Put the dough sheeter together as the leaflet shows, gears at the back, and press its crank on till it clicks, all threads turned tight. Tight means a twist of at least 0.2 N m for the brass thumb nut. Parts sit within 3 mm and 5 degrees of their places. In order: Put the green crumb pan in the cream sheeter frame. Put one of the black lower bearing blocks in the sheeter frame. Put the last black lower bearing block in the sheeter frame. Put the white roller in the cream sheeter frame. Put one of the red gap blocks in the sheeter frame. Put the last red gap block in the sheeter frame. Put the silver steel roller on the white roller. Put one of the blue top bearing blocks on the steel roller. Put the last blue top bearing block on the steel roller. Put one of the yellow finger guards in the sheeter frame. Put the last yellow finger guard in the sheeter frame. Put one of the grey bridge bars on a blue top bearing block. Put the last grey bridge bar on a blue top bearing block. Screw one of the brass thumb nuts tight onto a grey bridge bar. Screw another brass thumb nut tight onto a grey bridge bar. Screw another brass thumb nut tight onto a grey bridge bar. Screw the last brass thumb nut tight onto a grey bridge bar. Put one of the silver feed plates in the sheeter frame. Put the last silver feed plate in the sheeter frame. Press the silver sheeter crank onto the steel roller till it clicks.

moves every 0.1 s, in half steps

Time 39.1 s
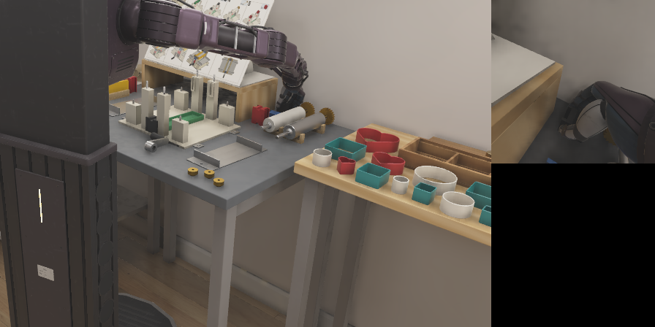C524 R544639701467591524558500582026t513518605i517557606m503557606r489557602l476557592e523576612

Rt500504499i500497499m500499499r500493500l501495500
Rt501512497i500495498m500498498
Rt501520495i500492497m500497498
Rt501521494i500491497l500499500
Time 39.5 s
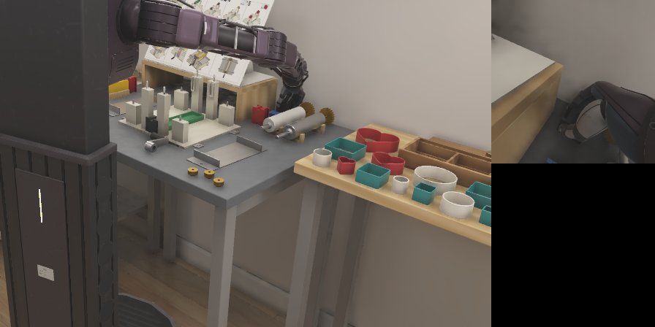C524 R544639701467591524558500582024t514519605i517556605m503556605r489554603l477553592e523576612

R497486497i500490498m500496499l500499500e505482498
R495466496t500519495
R488444480t499518495i500489497r501496499
R474432451
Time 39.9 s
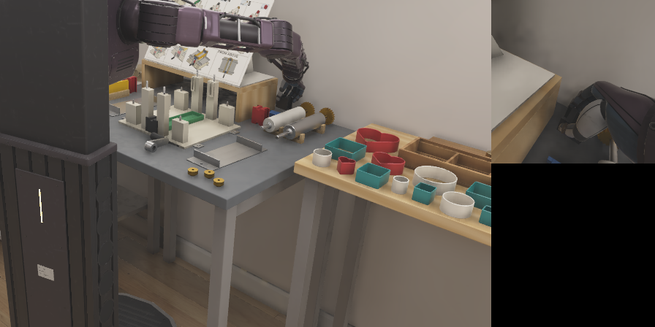C524 R543632698467592524558499582024t514520604i517557606m503556605r489554603l477553592e526569610

R461436423
R451450404e543440401
R446458402
R442458405
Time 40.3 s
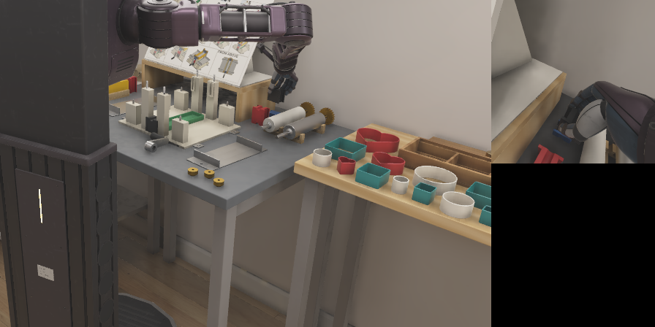C524 R533622679468591524558499581024t514520605i518556605m503556605r490554603l477553592e535555590

R435454413
R428450419
R421444433t498518495l501499500
R414440450
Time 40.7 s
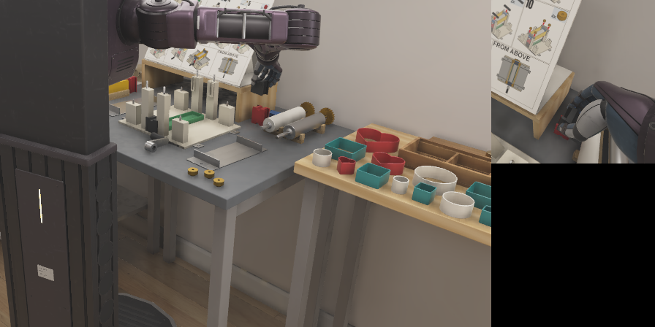C524 R519611664467591524558499581024t514520605i518556605m503556605r490554603l477553592e537555572

R409438474497500501500
R405436496498502499500e500472523
R405436519e495460558
R407436535e489456577
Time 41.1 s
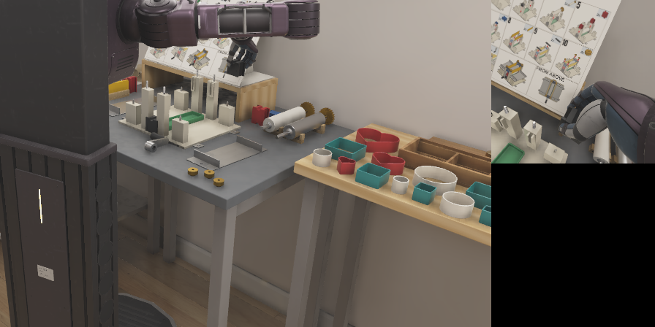C524 R499598664468592524559499581024t514520605i518556605m503556605r490554603l477553592e537549576

R411440543499502502500e481456587
R411440547t497518495r500496498e474450591
R419464544
R432504536500500500500
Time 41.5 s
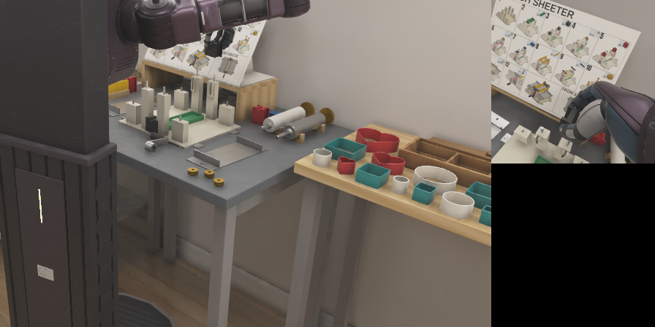C524 R482589673468591524560500580024t513519605i518556605m503556605r489554602l477553592e532540595

R455542523
R479568509
R496572500e501536515
R499562497
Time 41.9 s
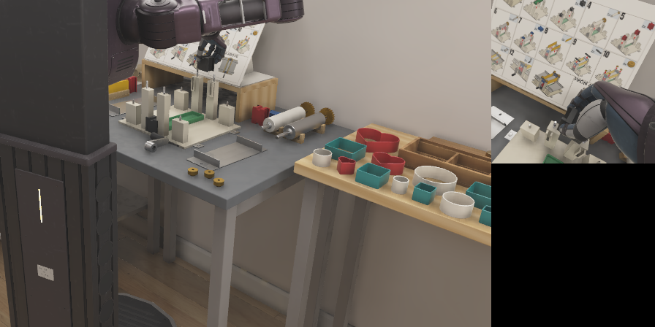C524 R479602675468591524560500580024t513519605i518556605m503556605r489554602l477553592e530546603

R496540499
R496518499
hold
hold
R498498499
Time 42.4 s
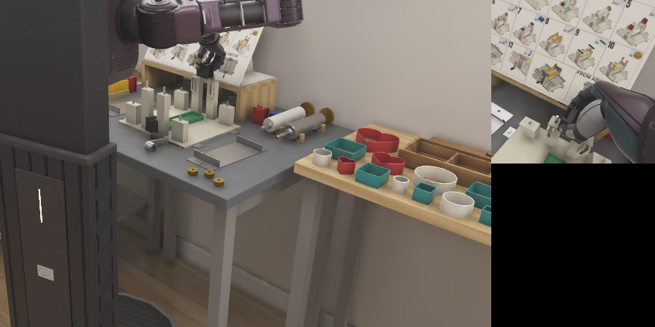C524 R478606675468591525560500580024t513519605i518556605m503556605r489554602l477553592e530549604

R498500499501494498500
R497504501501488496500
R498506499501488498500
R498508499501490498500
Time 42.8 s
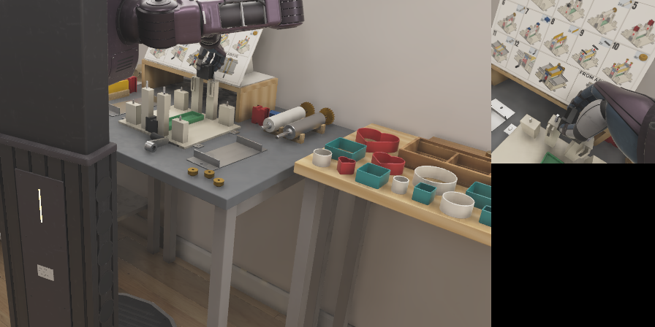C524 R479607675467592523555499584024t513519605i518556605m503556605r489554602l477553592e530549603

R498508499
R498508499
R496508499
R496508499
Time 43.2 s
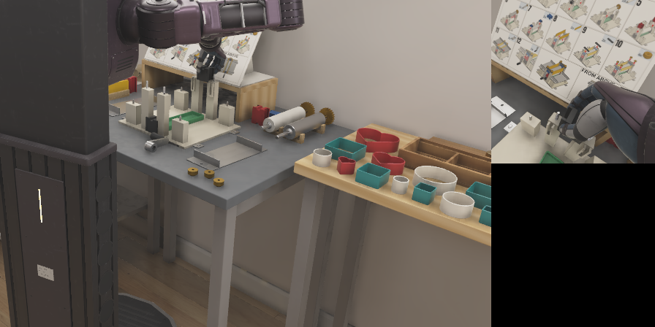C524 R479609675467592522553498585024t513519605i518556605m503556605r489554602l477553592e530551603

hold
R498502499
hold
hold
hold
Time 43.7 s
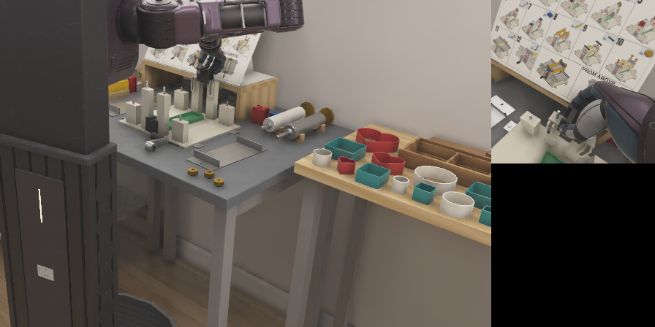C524 R479609675467592522553498585024t513519605i518556605m503556605r489554602l477553592e530551603

R498510499
R498524499
R497534501
R497538501
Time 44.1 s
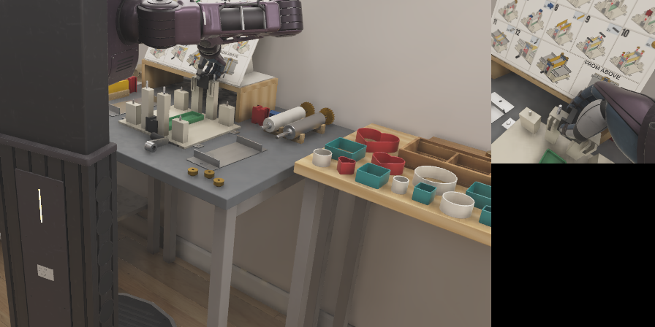C524 R479615675467592522553498585024t513519605i518556605m503556605r489554602l477553592e530554604

R496540499e497520507
R496540499
R498532499
R498522499
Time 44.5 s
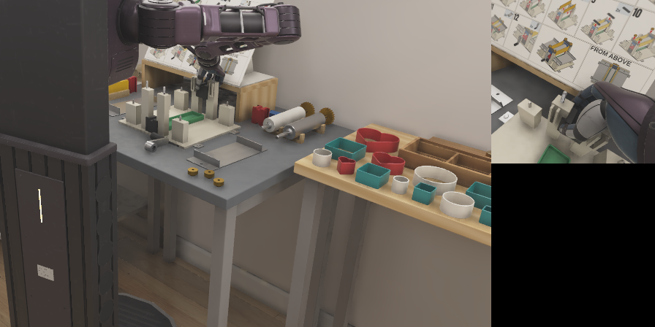C524 R479623675467592522553498585024t513519605i518556605m503556605r489554602l477553592e530559605

R498510499i499491498m501497500l499499500
hold
hold
Rm500497499l501498499
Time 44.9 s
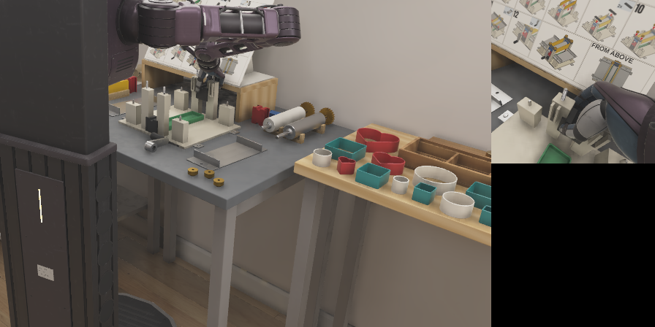C524 R479624675467592522553498585024t513520605i517556606m504556606r489554602l476553592e530560605

hold
Rt499510498i500495499m500498499r501498499l500499500
Rt500501500i501500500m501500500r500500501l499500500
Rt500498500i500502500m500502500r500502500l500503500
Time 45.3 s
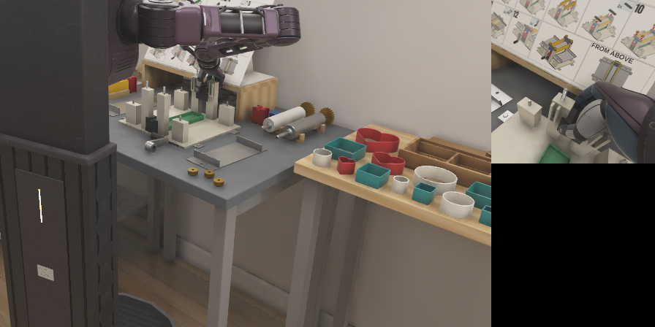C524 R479623675467592522553498585026t513518605i517557606m504556606r489555603l476553592e530560605

Rt500496500i500504500m500505500r500504500l500504500
Rt500492499i499509499m500510499r500507499l500513500
Rt499494500i500508500r500510500
Rt499498500i501505500m500505500l500510500
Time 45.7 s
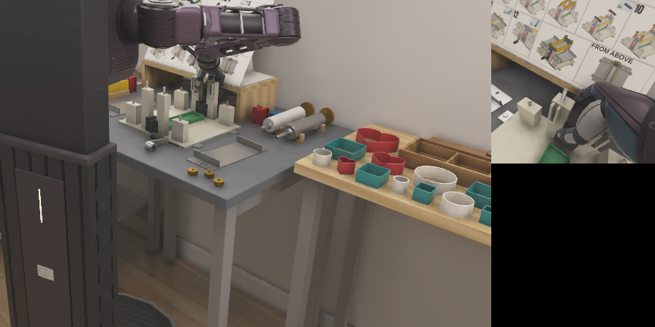C524 R479623675467592522553498585041t513511605i517565605m504565605r489563602l476565592e530560605

Ri501501500
Rt500502500
hold
hold
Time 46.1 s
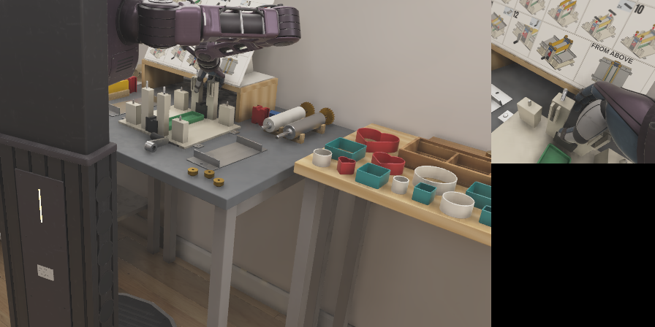C524 R479623675467592522553498585040t513513605i517565605m504566606r489566602l477568592e530560605

R496480499t500492500i500508500m500507500r500508500l500507500
R498456499500498500500
R505434493501492498500
R514420486500484496500l501502500e513442460
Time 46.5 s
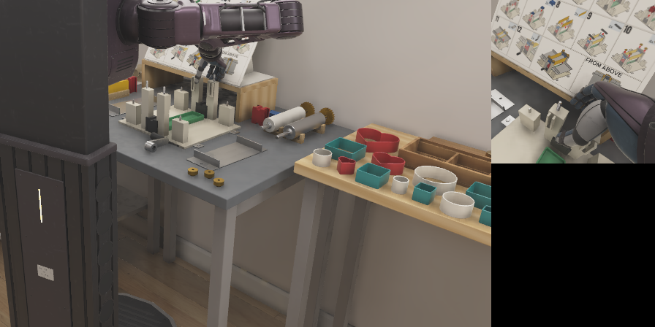C524 R480613674467592521550497587054t512506605i517573605m504572606r489573602l477575592e531555603

R524430477500476494500e517446444
R532452472502468490500
R537474469502464488500
R538488468502462488500
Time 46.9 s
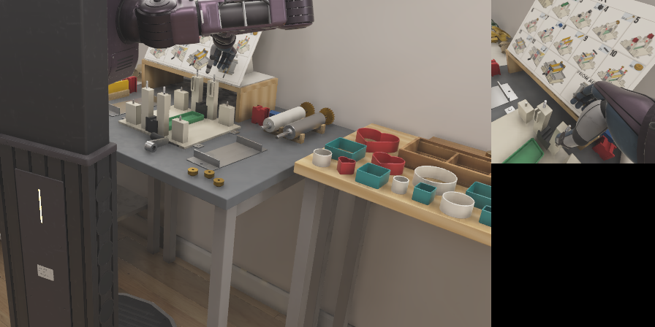C524 R487605668470594515528493596055t512505605i517573605m504573606r489574602l478574592e534547590

R537498469500464489500e514504437
R539502472500464489500e508506445
R542504475501462487500e505506453
R545502479502462488500e504514461
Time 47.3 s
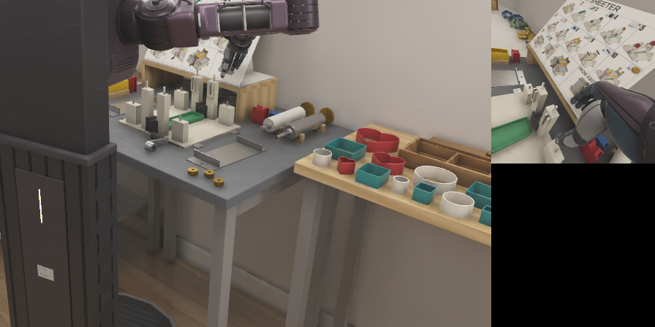C524 R496605662474596508501492600055t512505605i517573605m504573606r489574602l478573592e536548578

R547502484502464488500e505520465
R550504487501464487500e503518475
R555506491501462487500
R557504496501462487500
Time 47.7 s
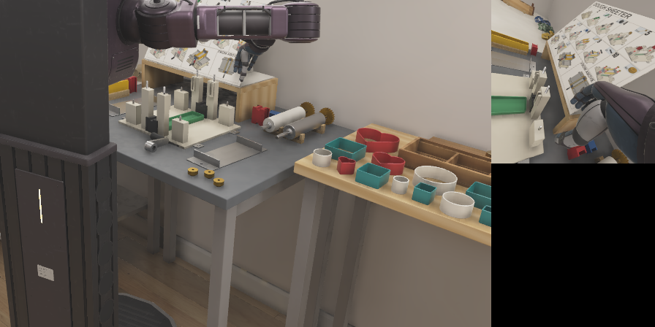C524 R508606660481598503474492596055t512505605i517573605m504573606r489574602l478573592e537551573

R559502501502462488500
R562502505502462488500
R567504509502464488500
R570504512501464487500
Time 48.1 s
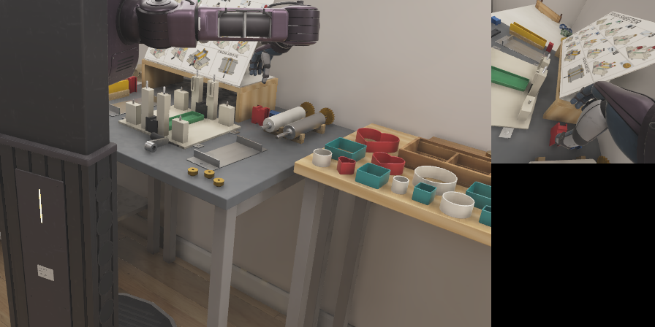C524 R522607661488599501449493586055t512505605i517573605m504573606r489574602l478573592e537553576

R572510515501462487500
R571518517502462488500
R571534517502464488500
R569552516502466488500
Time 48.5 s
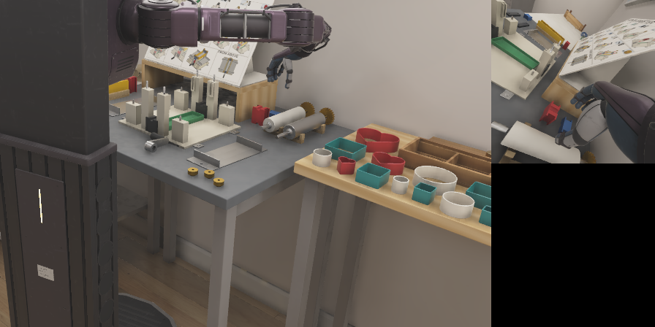C524 R538612664495600500428497569055t512505605i517573605m504573606r489574602l478573592e536557588

R555574513502472488500e479538571
R538586508501480492500e475544565
R520576503500490494500
R506554500
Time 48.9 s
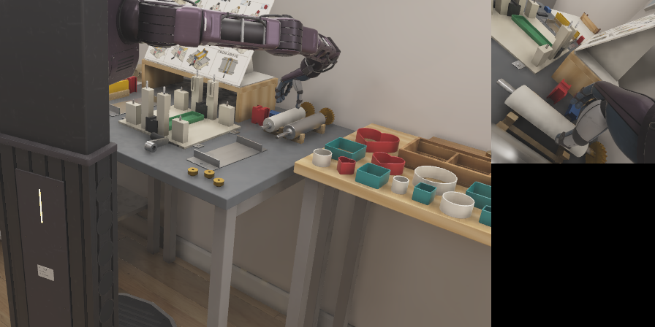C524 R545628666499600500420499560055t512505605i517573605m504573606r489574602l478573592e531565601

R499528497
hold
hold
hold
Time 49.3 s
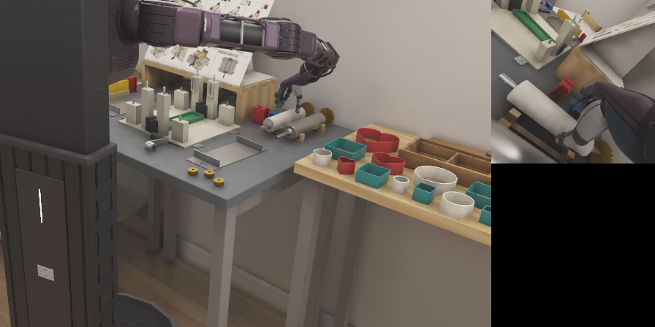C524 R545630666500600500420500560055t512505605i517573605m504573606r489574602l478573592e530567602

R496518499
R496540500
R496548500
R496542500
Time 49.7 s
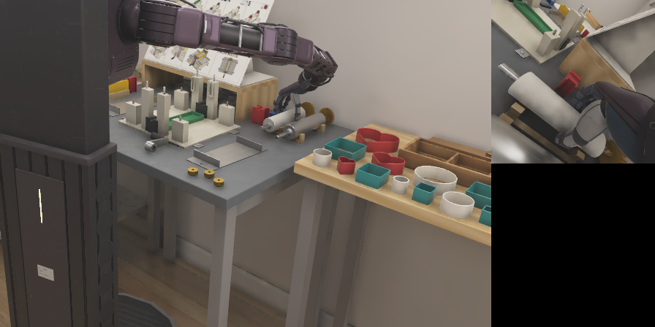C524 R545638666500600500420500560055t512505605i517573605m504573606r489574602l478573592e529572604

R496524499
hold
hold
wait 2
Rt500505500i500495500m500495500r500495500l499497500
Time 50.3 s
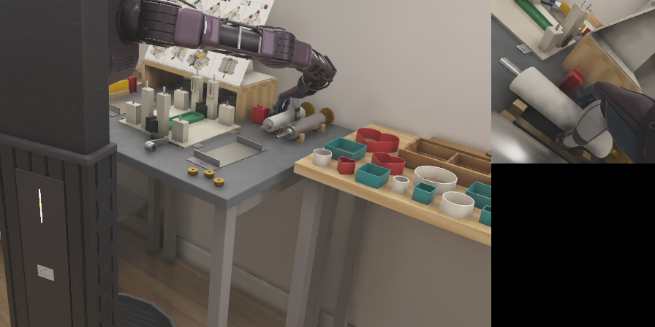C524 R545640666500600500420500560055t512505605i517573605m504573606r489573602l478573592e528574605

Rl499497500
Ri500495500m500495500r500495500l499498499
Rt500504500i500495500m500494500r500495500
Rt500504500i500495500m500494500r500495500
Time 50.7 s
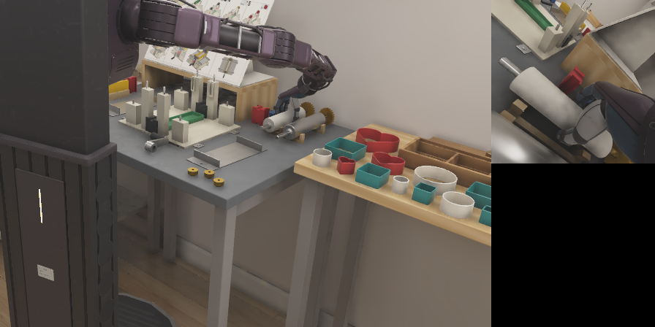C524 R545640666500600500420500560043t513510605i517566605m504566606r489567602l477570592e528574605

Rt500504500i500495500m500494500r500495500l500498499
Rt500499500i500495500m500494500r500495500l500495500
Ri500495500m500499500r500495500l500494500
Rt500501500i500499500m500498499r500499500l500492500
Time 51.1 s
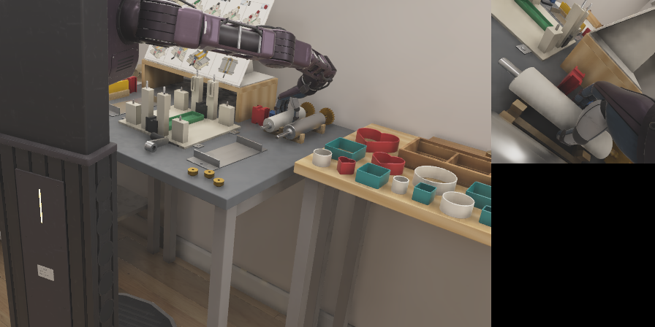C524 R545640666500600500420500560040t513509605i517562605m504562606r489562602l477566592e528574605

Rt501514498i500496499m500497498r500499500l500493500
R499500497t502526495i500491498m500493498r500498499
Rt502533491i500486496m500491497r501496499l500499500
R496494499t502531492l500498500
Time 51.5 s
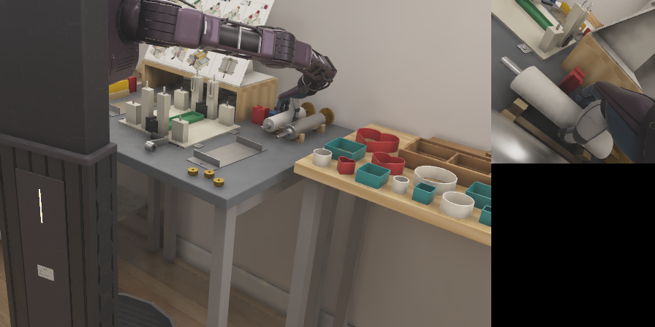C524 R545641666500600500420500560036t513513604i518561605m504561605r489562602l477562592e528574605

R496476499t502531491i500485496m500490497
R496454499
R491422496e522448470
R482398491r500496499e527436457
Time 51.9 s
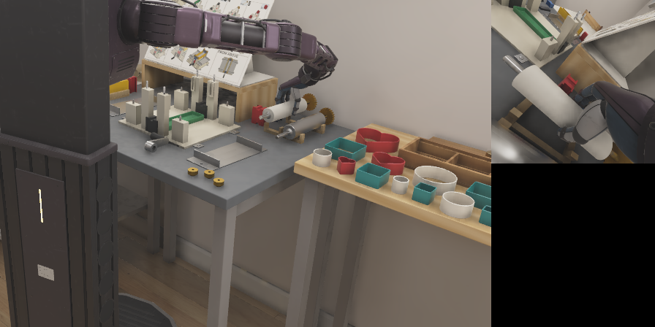C524 R544630666500600500420500560035t514513604i518561605m503561605r490562602l477561592e531568601

R470390484e526434444
R455396476e524442438
R438412467e518452432
R425428460500500500500t499530491i499484496l501498500
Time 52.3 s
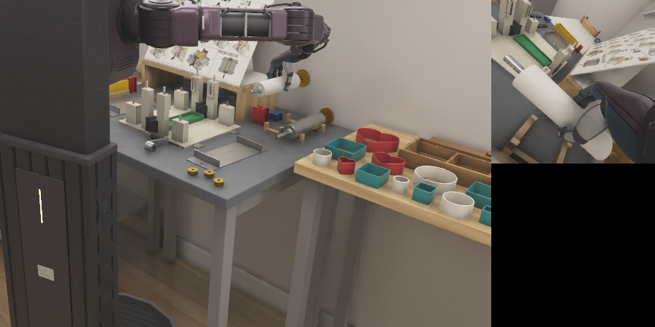C524 R536613661501600500420500560035t514513604i518561605m503561605r489561602l477561592e536556588

R413448454
R406462449
R402476447
R400484449
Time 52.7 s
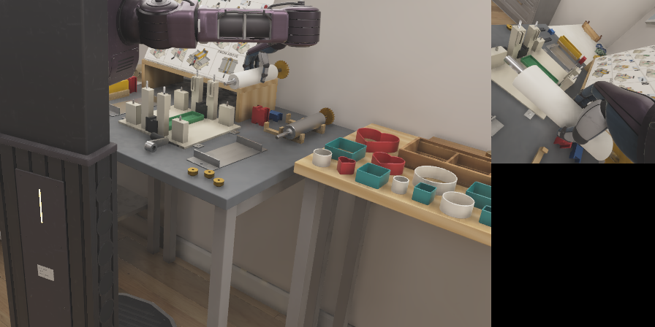C524 R515605650501600500420501560035t514513604i517561605m503561605r489561602l477561592e537553574

R397488450
R397486456
R397486462e498492489
R395486472t498530491e499488508
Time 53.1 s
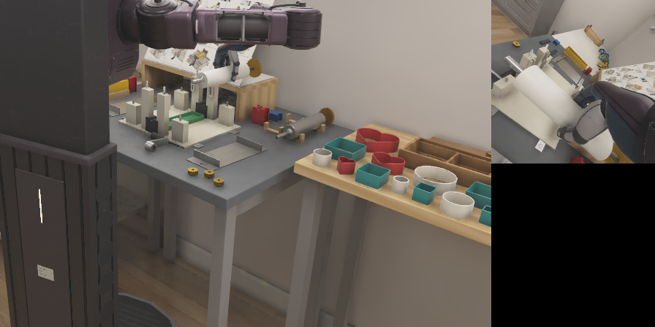C524 R494603641501600500420501560035t514513604i517561605m503561605r489561602l477561592e537553567

R391486488e500484532
R394484508e497476563
R405486541e489468596
R420496563e482470609
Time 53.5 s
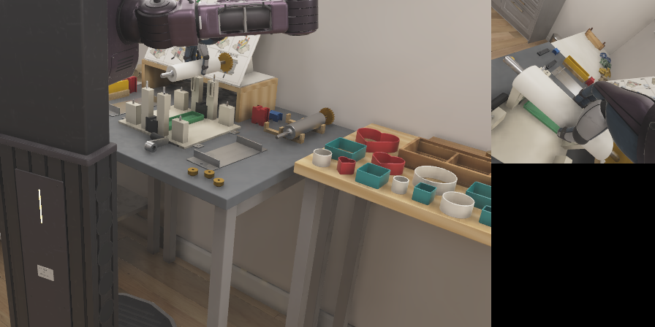C524 R474601645501600500420501560035t514513604i517561605m503561605r489561602l477561592e536548580

R435524567e477490605
R454552553e479512582
R474558529e488522549
R489546511t497530491e496522522
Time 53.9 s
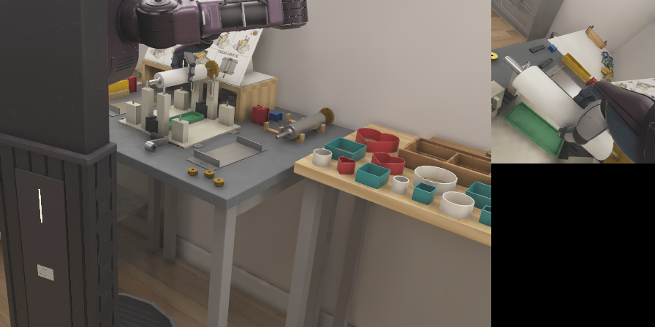C524 R466611655501600500420501560035t513513604i517561605m503561605r489562602l477561592e532548598

R497524501e500512504
Re500504500
hold
hold
hold
